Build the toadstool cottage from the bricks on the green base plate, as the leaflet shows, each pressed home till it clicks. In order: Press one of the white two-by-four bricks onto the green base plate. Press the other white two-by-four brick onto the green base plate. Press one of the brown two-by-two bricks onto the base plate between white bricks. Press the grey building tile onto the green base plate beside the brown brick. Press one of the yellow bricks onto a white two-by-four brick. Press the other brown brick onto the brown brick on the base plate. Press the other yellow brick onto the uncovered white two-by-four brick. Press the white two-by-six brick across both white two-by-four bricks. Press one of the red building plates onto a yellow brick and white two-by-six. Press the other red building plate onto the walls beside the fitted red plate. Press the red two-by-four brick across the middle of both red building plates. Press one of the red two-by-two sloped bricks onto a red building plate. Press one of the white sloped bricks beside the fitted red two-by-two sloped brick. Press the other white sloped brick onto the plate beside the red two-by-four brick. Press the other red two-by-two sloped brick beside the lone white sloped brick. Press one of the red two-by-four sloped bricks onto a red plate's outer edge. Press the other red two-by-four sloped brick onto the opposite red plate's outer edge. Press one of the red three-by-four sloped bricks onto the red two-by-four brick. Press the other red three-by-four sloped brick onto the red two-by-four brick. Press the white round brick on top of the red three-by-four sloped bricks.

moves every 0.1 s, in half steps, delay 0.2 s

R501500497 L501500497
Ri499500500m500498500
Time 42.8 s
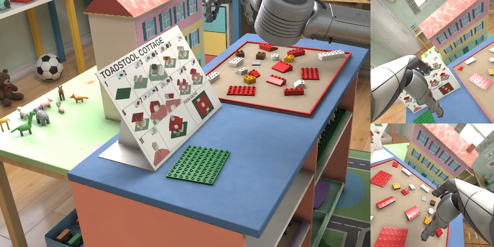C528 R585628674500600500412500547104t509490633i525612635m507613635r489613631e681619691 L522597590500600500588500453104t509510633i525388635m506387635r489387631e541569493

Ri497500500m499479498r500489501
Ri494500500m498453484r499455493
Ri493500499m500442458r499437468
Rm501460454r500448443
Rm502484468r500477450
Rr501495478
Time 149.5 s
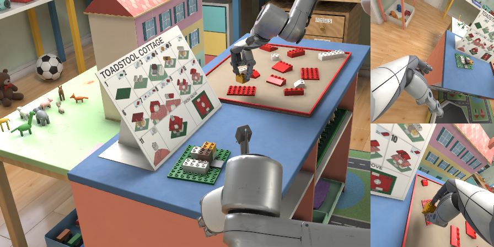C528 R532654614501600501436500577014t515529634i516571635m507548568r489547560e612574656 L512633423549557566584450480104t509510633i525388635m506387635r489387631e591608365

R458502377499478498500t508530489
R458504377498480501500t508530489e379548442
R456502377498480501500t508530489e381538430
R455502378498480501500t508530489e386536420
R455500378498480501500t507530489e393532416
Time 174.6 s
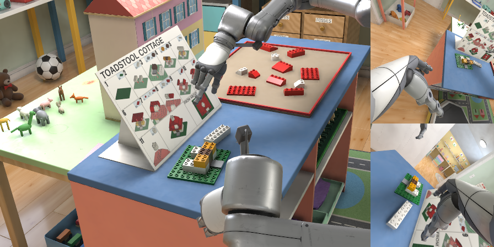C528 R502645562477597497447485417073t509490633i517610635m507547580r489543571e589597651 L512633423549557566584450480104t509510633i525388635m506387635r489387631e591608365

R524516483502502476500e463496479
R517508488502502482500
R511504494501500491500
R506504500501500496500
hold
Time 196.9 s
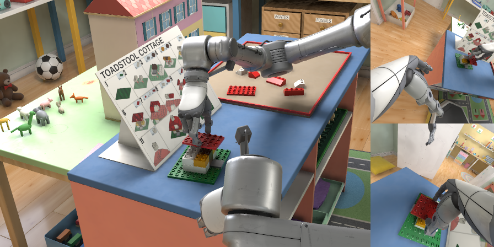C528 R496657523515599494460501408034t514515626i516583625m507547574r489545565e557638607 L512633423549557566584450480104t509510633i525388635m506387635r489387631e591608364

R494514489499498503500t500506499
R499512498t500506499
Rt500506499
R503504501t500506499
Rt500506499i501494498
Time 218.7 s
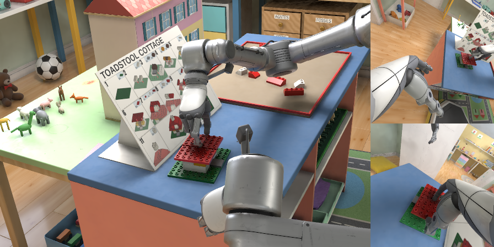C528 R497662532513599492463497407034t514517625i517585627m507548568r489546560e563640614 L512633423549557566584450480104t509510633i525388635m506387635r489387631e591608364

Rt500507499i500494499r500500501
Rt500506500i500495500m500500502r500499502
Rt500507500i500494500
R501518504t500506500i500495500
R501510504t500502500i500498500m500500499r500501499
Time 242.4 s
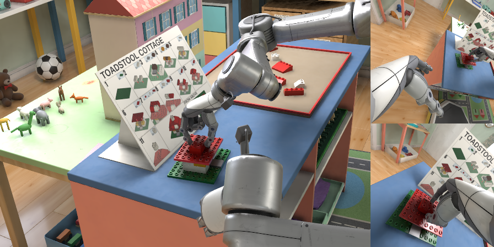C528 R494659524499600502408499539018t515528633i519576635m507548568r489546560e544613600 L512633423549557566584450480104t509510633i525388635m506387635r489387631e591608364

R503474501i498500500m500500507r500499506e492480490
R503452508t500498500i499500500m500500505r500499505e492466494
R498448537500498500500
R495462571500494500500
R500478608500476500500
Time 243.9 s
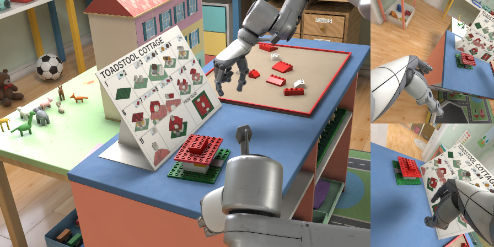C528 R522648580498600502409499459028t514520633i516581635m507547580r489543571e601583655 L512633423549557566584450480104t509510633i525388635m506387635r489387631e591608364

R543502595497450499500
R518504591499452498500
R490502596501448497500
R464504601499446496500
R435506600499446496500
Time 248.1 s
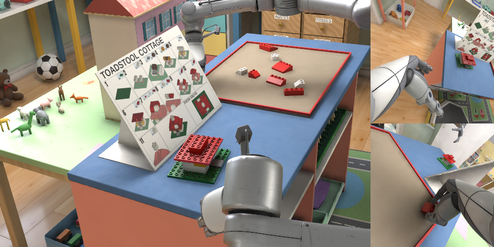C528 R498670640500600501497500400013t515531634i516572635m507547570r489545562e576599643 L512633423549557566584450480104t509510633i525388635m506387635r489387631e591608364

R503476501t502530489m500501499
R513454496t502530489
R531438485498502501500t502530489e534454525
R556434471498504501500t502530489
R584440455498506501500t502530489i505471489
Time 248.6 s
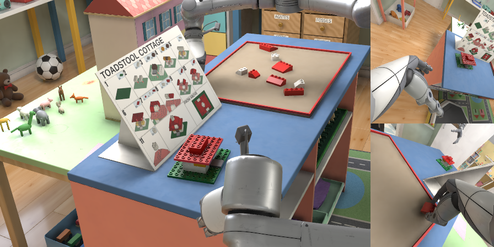C528 R499665639500600501497501400013t515531634i516572635m507549568r489547560e578596644 L511633423549557566584450480104t509510633i525388635m506387635r489387631e591608364

R603452442t502530489
R613464434497504499500t502530489
R610476427497506499500t502530489
R606486420497506499500t502530489
R595492407497508499500t502530489
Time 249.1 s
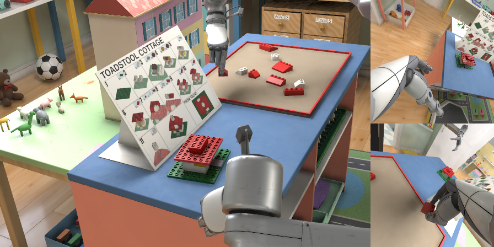C528 R520650627499600501493501400014t515531634i516572635m507549567r489547560e602579655 L512633423549557566584450480104t509510633i525388635m506387635r489387631e591608365

R578496393497508499500t501530489
R545500383497508499500t501530489
R505502378496510499500t501530489
R467502378496510499500t501530489e427538495
R438502386496510501500t501530489
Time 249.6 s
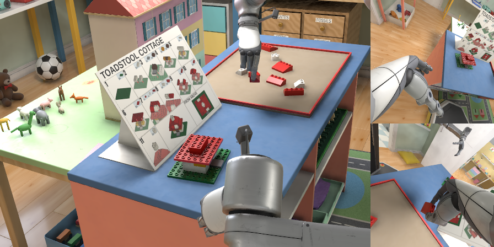C528 R540648602500600502486502401014t515531634i516572635m507549567r489547560e618568656 L512633423549557566584450480104t509510633i525388635m506387635r489387631e591608365

R420500394499508503500t501530489
R414500400499508503500t501530489
R410500402499508503500t501530489
R408502402499508503500t501530489
R411502399499508503500t501530489e383542434
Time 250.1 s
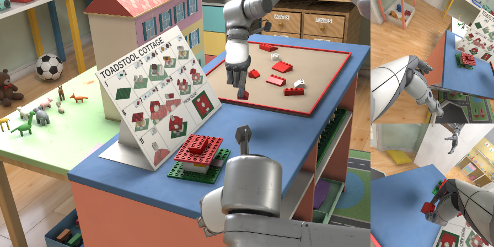C528 R525648573500600501478501402014t515531634i516572635m507549567r489547560e595579652 L512633423549557566584450480104t509510633i525388635m506387635r489387631e591608365

R418500395499510503500t501530489e385532423
R432500386499510503500t501530489e393524416
R448502378499508503500t500530489
R467504383499508504500t500530489
R483504394499508504500t500530489
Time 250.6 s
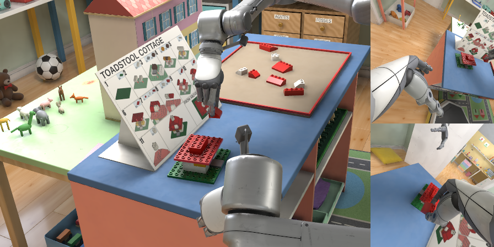C528 R504648546501600500471501404014t515531634i516572635m507549567r489547560e568588636 L512633423549557566584450480104t509510633i525388635m506387635r489387631e591608364

R496508415499506503500t500530489
R504510435499504503500t500530489
R503512459t500530489
R502514480t500530489
R501514496t500530489
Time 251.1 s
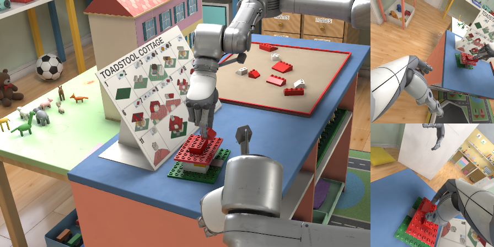C528 R499649521500600501466501406014t515531634i516572635m507549567r489547560e553593621 L512633423549557566584450480104t509510633i525388635m506387635r489387631e591608364

R503510501t500530489
Rt500530489
R503502501t500530489
Rt500530489
Rt500530489
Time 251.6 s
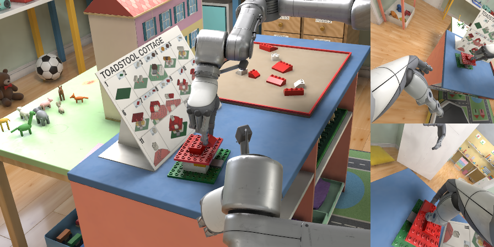C528 R499652518499600500465500406014t515531634i516572635m507549567r489547560e552595619 L512633423549557566584450480104t509510633i525388635m506387635r489387631e591608364

Rt499530489
Rt499530489
Rt499530489
R503500503t499530489
Rt499530489
Rt499530489
R501500502t499530489i505470489
Rt499530489
Rt499530489
R501506502t499530489
R499510503t499530489
R499520504t499530489
R501524504t499530489
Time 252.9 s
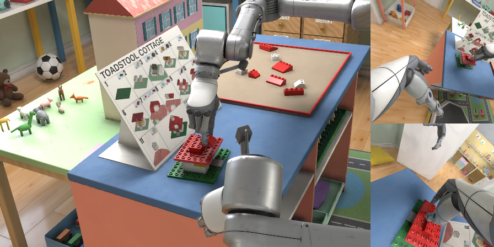C528 R499652518499600500465500406014t515531634i516572635m507549567r489547560e552595619 L512633423549557566584450480104t509510633i525388635m506387635r489387631e591608364

R501522504t498530489
R499514503t498530488
R499508503t498530488
R501506502t498530489
Rt498529489
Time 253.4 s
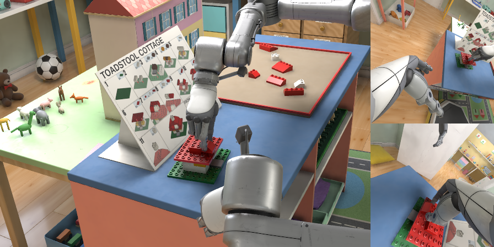C528 R499656518500600500466500406013t515531634i516572635m507549567r489547560e552598619 L512633423549557566584450480104t509510633i525388635m506387635r489387631e591608364

Rt498529489i505470488
Rt498530489
Rt498530489
Rt498530489
R501502504t498530489
R503504503t498530489
R503508501t498530489
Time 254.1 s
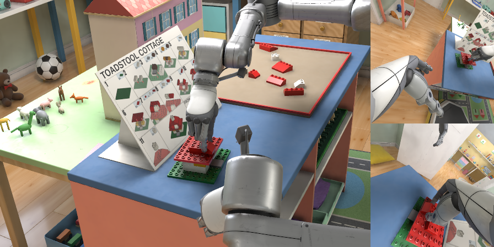C528 R499657518499600500465500406014t515531634i516572635m507549567r489547560e552598619 L512633423549557566584450480104t509510633i525388635m506387635r489387631e591608364

R503508501t497529489
R501510502t497529488
R503514503t497530489
R503518503t497530489
R503522503t498530489
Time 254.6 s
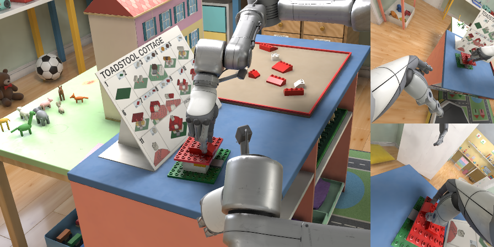C528 R498658518499600500465500406014t515531634i516572635m507549567r489547560e552599618 L512633423549557566584450480104t509510633i525388635m506387635r489387631e591608364

Rt497530489
Rt497530489i505471489
Rt497530489
Rt497530489
Rt497523493i501478493
R505512503t499508498i500492498
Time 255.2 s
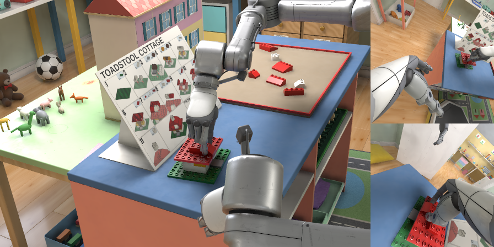C528 R498659518499600500465499406014t515531634i519572635m507549567r489547560e552600618 L512633423549557566584450480104t509510633i525388635m506387635r489387631e591608365

R503506503t500499500i500501500
R503504503
R503500501t500499500
Ri501500500
R503496501t499498500i500502500
R503496503t499493500i500506500m500499504r500499503e492492488
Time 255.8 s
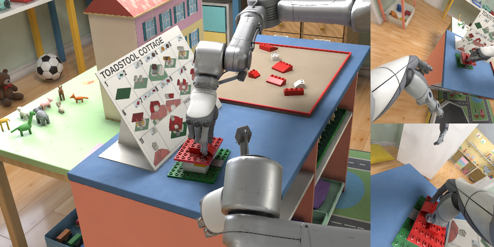C528 R498659518499600500465500406017t515529634i518574635m507549567r489547560e552600618 L512633423549557566584450480104t509510633i525388635m506387635r489387631e591608364

R503494503t499493500i498506500m500499506r500497506
R503488501t499496500i498504500m500500506r500497507
R503482501i499500500m500500507r500498507
R501472502i499499500m500500506
R501464502m500499505r500500503
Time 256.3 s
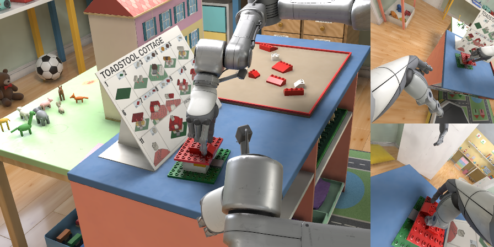C528 R499657518499600500465500406026t514522634i517580635m507548573r489544566e552598619 L512633423549557566584450480104t509510633i525388635m506387635r489387631e591608364

R503466501
R503474501
R503486501
hold
hold
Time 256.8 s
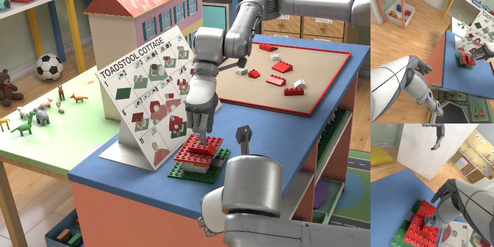C528 R499650518499600500465500406025t514522634i516580635m507547580r489544571e552594619 L512633423549557566584450480104t509510633i525388635m506387635r489387631e591608364

hold
Rt500499501i500502501
Rt499493502i500510502
Rt497482501i500519501
Rt496475499i500526498
Rt496476497i500522497
hold
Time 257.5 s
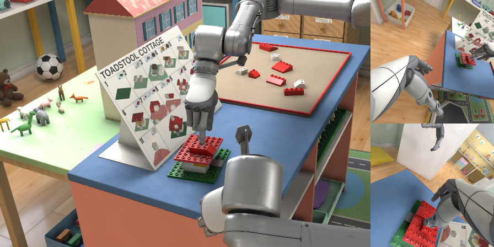C528 R499649518499600500465500406039t512514636i516591637m507547580r489544571e552593619 L512633423549557566584450480104t509510633i525388635m506387635r489387631e591608364

hold
hold
hold
R503498522500510500500
R504496543500520500500t501505501i500498501
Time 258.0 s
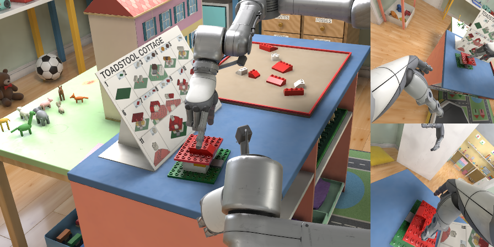C528 R499649518499600500465500406074t509490633i516613634m507547580r489544571e552593619 L512633423549557566584450480104t509510633i525388635m506387635r489387631e591608364

R507496565500530500500t501509501i500495501
R509498582497540499500t502511501i500492501
R512500597497552499500t502511500i500491500
R515500607500560500500t502510498i500490500
R517500606500562500500t502510495i500490499e558496554
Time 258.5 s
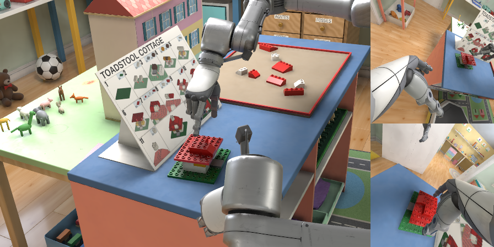C528 R500648532500600499443499418060t510500634i516605635m507547580r489544571e560592628 L512633423549557566584450480104t509510633i525388635m506387635r489387631e591608364

R519502601500562500500t502510492i500490495e554494547
R522502596499562498500t502510490i500490492e548492535
R525502593499564498500t502510493i500490490
R528504590500564500500t502509496i501491493
R530502589500564500500t501507499i501491497
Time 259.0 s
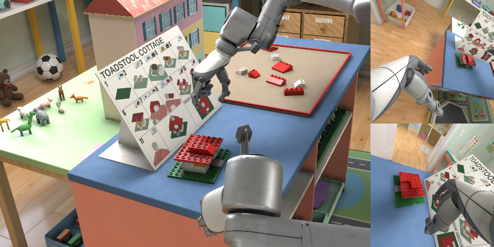C528 R504648558500600499408500461033t514518624i516587629m507547580r489544571e577590643 L512633423549557566584450480104t509510633i525388635m506387635r489387631e592607364

R535504585500564500500i501491499
R536502583500562500500i500496500
R536502581499562498500t500502500i500497500
R538504580499564498500t498494502i500497500
R540504580501564497500t500503499i502490497m500500498r500500498
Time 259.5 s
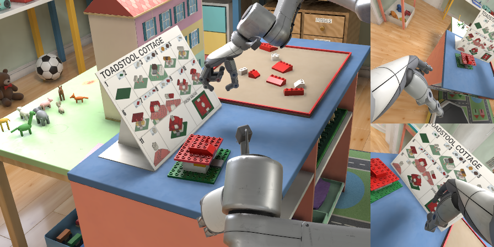C528 R512647580498600498401499516019t516526622i517575624m507547580r489544571e590588651 L512633423549557566584450480104t509510633i525388635m506387635r489387631e591608365

R540504580502564499500t500503500i500499500m500500501r500500501
R540502580500564500500t501507498i501497499m499500500r499500500e511488502
R540504580499564498500t500502500i499505501m500500501r500500501e512486504
R540502580499564498500i499503501e509488501
R538504582501564497500e506488500
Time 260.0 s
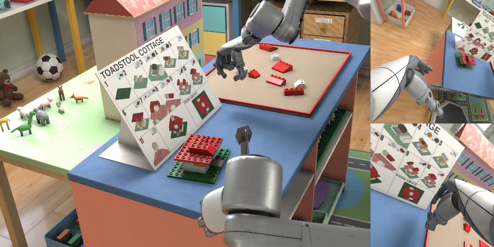C528 R522648600497600497426499567013t516529622i518570623m507547580r489544571e599584654 L512633423549557566584450480104t509510633i525388635m506387635r489387631e591608365

R536504583501564497500
R534504581499564498500
R531502585500564500500
R529504587502564499500
R528504590501564497500
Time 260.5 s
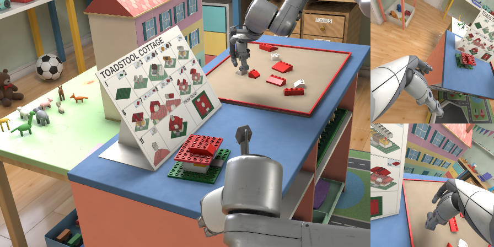C528 R531648621496600499475500597015t516529622i517573624m507547580r489544571e605578655 L512633423549557566584450480104t509510633i525388635m506387635r489387631e591608365

R524504591499564498500
R521506594499564498500
R519510599500564500500
R514516603500562500500
R512524604500562500500
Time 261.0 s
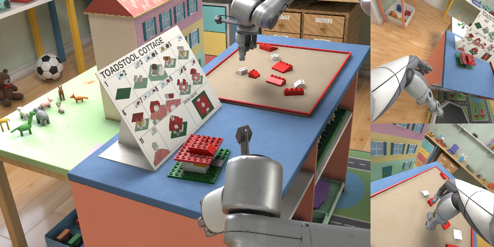C528 R536648645496600501531500595015t516529622i517573624m507547580r489544571e610576656 L512633423549557566584450480104t509510633i525388635m506387635r489387631e591608365

R510536592502556499500
R507546576502546499500
R504550549502536499500
R503548528500526500500
R502536512500514500500
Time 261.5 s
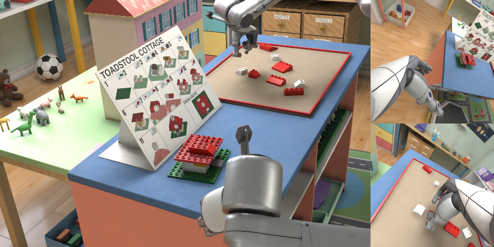C528 R539656668497600503572500569015t516529622i517573624m507547580r489544571e607579656 L512633423549557566584450480104t509510633i525388635m506387635r489387631e591608365

R503524503
R502514499
R503508501
hold
R501504502
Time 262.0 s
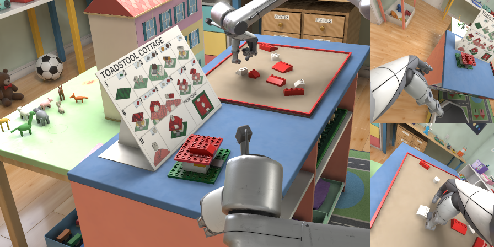C528 R539662670497600504579500562015t516529622i517573624m507547580r489544571e604584656 L512633423549557566584450480104t509510633i525388635m506387635r489387631e591608365

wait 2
R503502501
hold
R503510501501500502500
R505524503
R505532503
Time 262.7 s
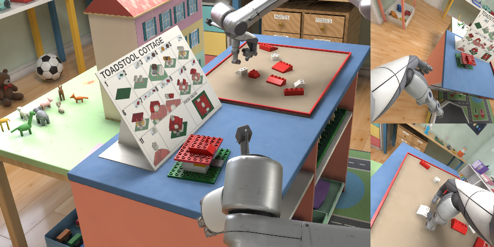C528 R539663670497600504578500562015t516529622i517573624m507547580r489544571e604584656 L512633423549557566584450480104t509510633i525388635m506387635r489387631e591608365

R503528503e486508496
R503520501
R503512501
R503508501t500503500i500496500
R501506502t501505500i501495500
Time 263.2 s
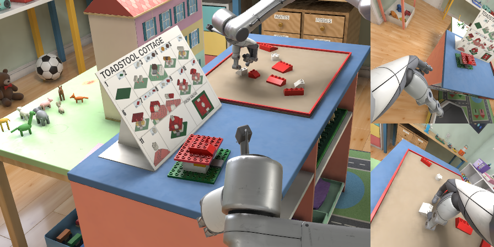C528 R539668670497600504578500562015t516529622i517573624m507547580r489544571e603585656 L512633423549557566584450480104t509510633i525388635m506387635r489387631e591608365

Ri501495500
R503506501t501505500i501495500
Rt501505500i501495500
Rt500501500i500499500
Rt500503498i500497498
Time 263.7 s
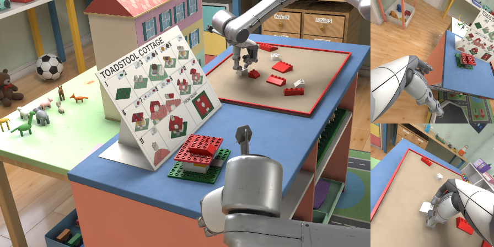C528 R539669670497600504578500562008t517533622i519567624m507547580r489544571e603586656 L512633423549557566584450480104t509510633i525388635m506387635r489387631e591608365

Rt500505498i500495497m500500497r500500497
hold
Rt501507498i501494498m500500496r500500497
Rm500500497r500500497
R501504502t501506498i501495498m500500497r500500497
R500506500t500504499i500497499m500500497r500500497
